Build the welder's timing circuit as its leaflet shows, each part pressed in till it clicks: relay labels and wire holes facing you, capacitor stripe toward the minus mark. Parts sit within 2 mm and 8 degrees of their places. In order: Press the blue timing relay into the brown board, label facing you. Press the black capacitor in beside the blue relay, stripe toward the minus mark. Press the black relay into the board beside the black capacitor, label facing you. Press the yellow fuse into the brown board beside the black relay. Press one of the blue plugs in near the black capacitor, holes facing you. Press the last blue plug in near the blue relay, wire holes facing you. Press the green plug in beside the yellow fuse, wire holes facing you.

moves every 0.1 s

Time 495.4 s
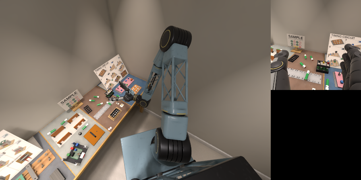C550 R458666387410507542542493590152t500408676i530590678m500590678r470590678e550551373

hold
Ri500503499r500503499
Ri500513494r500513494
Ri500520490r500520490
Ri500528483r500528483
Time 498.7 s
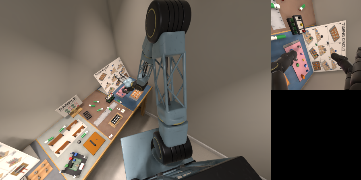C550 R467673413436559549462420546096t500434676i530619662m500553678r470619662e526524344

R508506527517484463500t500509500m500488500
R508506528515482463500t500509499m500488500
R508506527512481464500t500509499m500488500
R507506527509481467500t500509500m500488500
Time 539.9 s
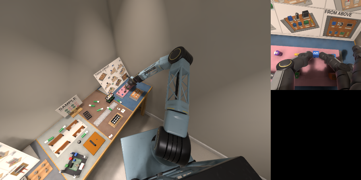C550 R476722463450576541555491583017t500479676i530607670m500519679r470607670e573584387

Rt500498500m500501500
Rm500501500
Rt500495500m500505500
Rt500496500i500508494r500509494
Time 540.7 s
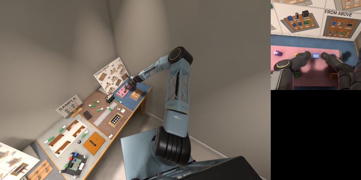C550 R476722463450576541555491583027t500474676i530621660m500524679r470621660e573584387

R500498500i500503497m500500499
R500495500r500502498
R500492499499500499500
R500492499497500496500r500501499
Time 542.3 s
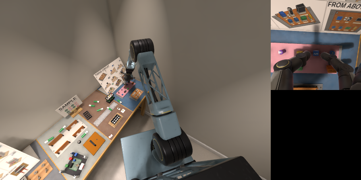C550 R475716464486598514555496583028t500474676i530624657m500524678r470624657e507566377

R499501501490501486500
R498500501493500490500
R501501501496500494500
R500500500
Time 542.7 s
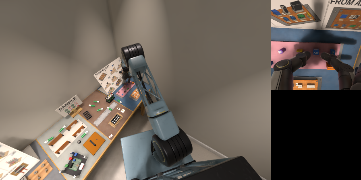C550 R474716464500600504555497583028t500474676i530624657m500524678r470624657e497573377

hold
hold
R500505501500500499500
R499509501
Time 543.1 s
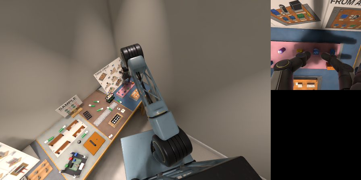C550 R475717465502600503555496583028t500474676i530624657m500524678r470624657e496574377

R499511501
R499507501
R500504500
hold
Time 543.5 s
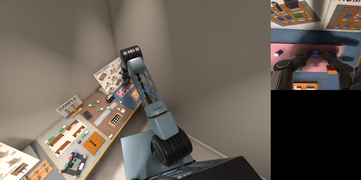C550 R474720465502600503555496583028t500474676i530624657m500524678r470624657e495576378

hold
R500500500
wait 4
Rt500504500m500497500
Rt500505500m500496500
Rt500505500m500496500
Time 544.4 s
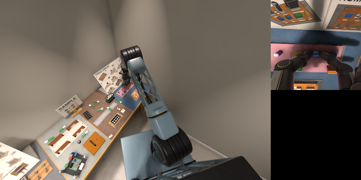C550 R474720465502600503555496583022t500477676i530624657m500522678r470624657e495576378

Rt500501500m500496500
Rt500499500m500496500
Rm500496500
Rm500496500
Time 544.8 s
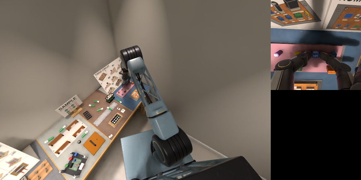C550 R474720465502600503555496583018t500477676i530624657m500518678r470624657e495576378

Rt500504499m500496499
Rt500509497i500495504m500489495r500495504
Rt500514495i500493506m500481492r500493506
R500493500t500514495i500492506m500480491r500492506
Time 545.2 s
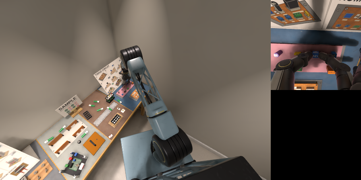C550 R474720465502600503555496583014t500479675i530619661m500516677r470620661e495576378

R500481500i500492506m500480491r500492506
R501472498500497500500t500513495i500492506r500492506
R502472496500491500500i500492505r500492505
R504481491500481500500i500492505r500492505
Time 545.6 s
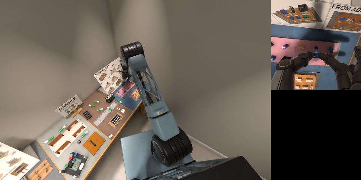C550 R475710464502600504548496588013t500480675i530609668m500516677r470610668e497570375

R507489486500471500500i500492505r500492505
R510496481500463500500i500492505r500492504
R510498479499457500500i500492505r500492504
R510499478499454500500i500491504r500493504
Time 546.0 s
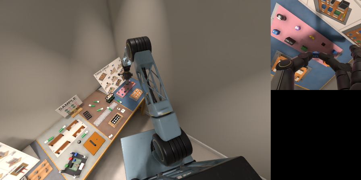C550 R478709456500600504494496600013t500480675i530600674m500516677r470601673e505562374

R511499478500453500500
R511499477500453501500i500496502r500496503
R511499477500453501500
R511500478499454501500
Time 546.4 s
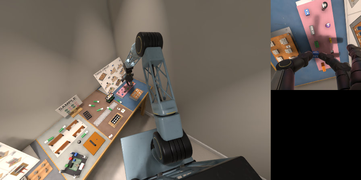C550 R483708447498600504433496574013t500480675i530595676m500516677r470596676e518556373

R510500478499454500500
R510499478500454500500
R510499478500453500500
R511499478500453500500
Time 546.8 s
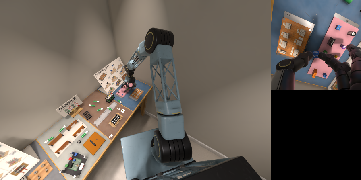C550 R487708437497600502401497516013t500480675i530595676m500516677r470596676e530552374

R511500478499454500500
R510500478499454500500
R510500478500453501500
R510500479500455501500e532501501
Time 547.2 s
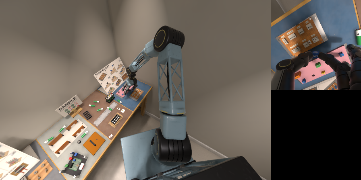C550 R491709428497600500413497450013t500480675i530595676m500516677r470596676e542551373

R510500480500459500500e528501500
R507503484500466500500
R505508488500476500500
R503512493499486500500
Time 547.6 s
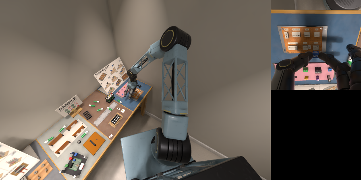C550 R494711422498600499443498418013t500480675i530595676m500516677r470596676e551553374

R502515497
R500513499500499500500
hold
hold
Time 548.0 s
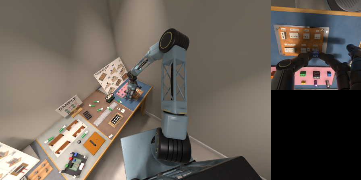C550 R494715421498600498445497417013t500480675i530595676m500516677r470596676e551556376

hold
hold
R500501500
R501501500
R502503500
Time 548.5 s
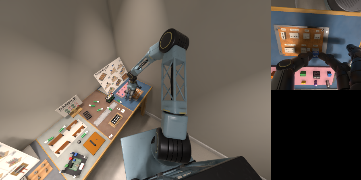C550 R494715421498600498445497417013t500480675i530595676m500516677r470596676e551556376

R501504500
R500505500
R500505500
R501505500
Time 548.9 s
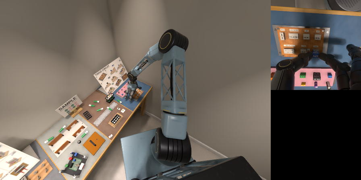C550 R494717422498600498445497417013t500480675i530595676m500516677r470596676e550557377

R501506500
R500507500
R500508500
R501509500
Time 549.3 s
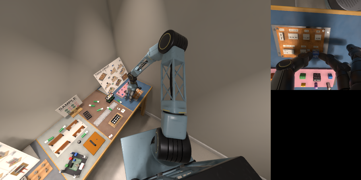C550 R494718422498600498445497417013t500481675i530595676m500517677r470596676e550558378

R501509500
R500509499
R500507500
hold
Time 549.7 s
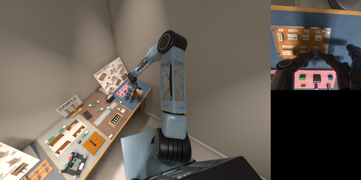C550 R494719422498600498445497417013t500481674i530595676m500517677r470596676e550558378

hold
R500503500t500505499m500489497r500499500
R500500500t500499500m500499500r500501500
R500500500m500501500r500501500
R500499500
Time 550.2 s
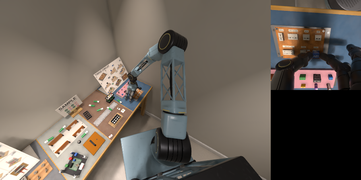C550 R494718422498600498445497417016t500480675i530595676m500519677r470597676e550558378

R500491500t500499500r500499500
R499481500500499500500m500500499
R494477501500496500500t500497500m500502500
R487481502500493500500t500496500i500511494m500504500r500511494
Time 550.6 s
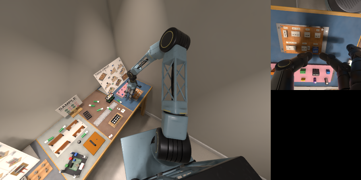C550 R493711422498600498448497415019t500478675i530595676m500520677r470596676e551554375

R475489505499487500500t500496501i500517491m500504501r500518489
R466495508499482500500t500497501i500520488m500503501r500522486
R458498510499478501500t500497501i500516489m500502501r500518488
R454500510499476501500i500512490r500512491
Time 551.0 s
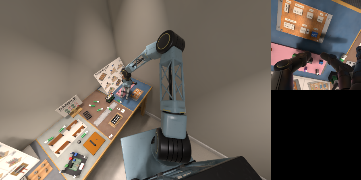C550 R478709425498600496472496404026t500474676i530617664m500524678r470620661e548558378

R452500509499475500500i500509492r500506495
R453500510499475500500i500506495r500502498
R455500509499476500500
R461501508499479500500r500505496
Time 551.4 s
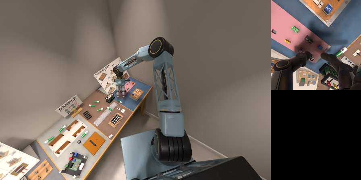C550 R459709429501600493507493400027t500474676i530624657m500524678r470621661e539569384

R470504506500485500500
R480507504500490501500
R491509502501495501500
R498510501
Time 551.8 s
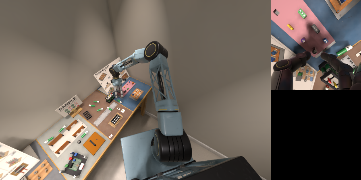C550 R452712430501600493520493402027t500474676i530624657m500524678r470625657e533576387

R500507500
R500503500500500500500
hold
hold
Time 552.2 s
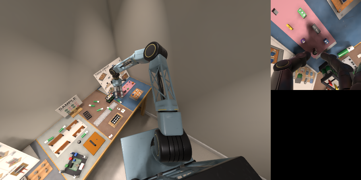C550 R452714430501600493520493402027t500474676i530624657m500524678r470625657e532577388

R499507500500498500500
R498514501500496500500e500513505
R498516501500496500500
R499513501
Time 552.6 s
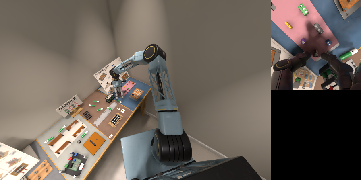C550 R452719431502600493525493403027t500474676i530624657m500524678r470625657e532581389

R499506500
hold
R500500500
hold
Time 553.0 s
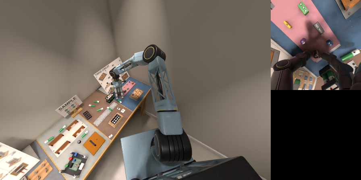C550 R451720431502600494525493403027t500474676i530624657m500524678r470625657e531582389

Rt500501500m500499500
Rm500498500
R500501500t500505499i500497503m500491498r500497503
Rt500502500i500501500m500498500r500499500
Rt500504499i500499501m500495498r500499501
Rt500509497i500497503m500489496r500497503
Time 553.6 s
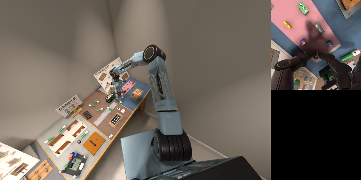C550 R451720431502600494525493403019t500477675i530624658m500519677r470622660e531582389

R500499500t500500501i500501499m500502501r500504496
Rr500503497
Rm500507503
Rm500503501
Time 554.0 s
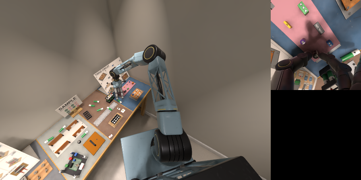C550 R451720431502600494525493403020t500477676i530624657m500520678r470624657e531582389

hold
Rt500502500m500497500
Rt500506500m500494500
hold
Rt500506500m500494500
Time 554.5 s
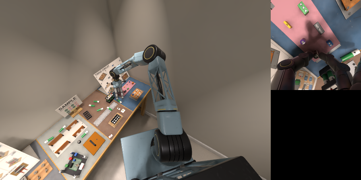C550 R451720431502600494525493403013t500481676i530625657m500517679r470625657e531582389

Rt500501499m500497499
Rt500506497i500498502m500490495r500497503
Rt500511495i500494505m500482492r500493506
Rt500515494i500493506m500478490
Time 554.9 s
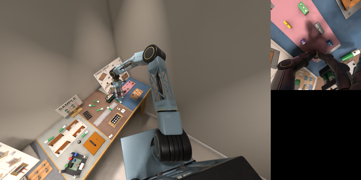C550 R451720431502600494525493403010t500482676i530621660m500515678r470621661e531582389

R500498500i500492506r500492506
R500488500i500492506r500492506
R501476500i500492506r500492506
R506472499500505500500i500492505r500492505
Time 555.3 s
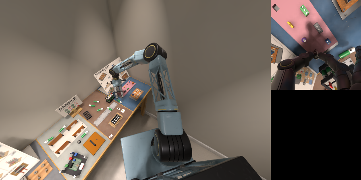C550 R451714431501600494524494403010t500482676i530612667m500515678r470611667e532579388

R514476499499512500500i500492505r500492505
R524486499499522500500i500492505r500492505
R533493500499531500500i500492505r500492505
R540498499499538500500i500492504r500493504
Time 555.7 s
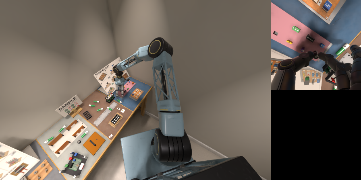C550 R462709430499600493489493401010t500482676i530602673m500515678r470602673e538570385

R543499499500541501500
R544500499500542501500
R545500498499543500500i500496502r500498501
R545500498499543500500
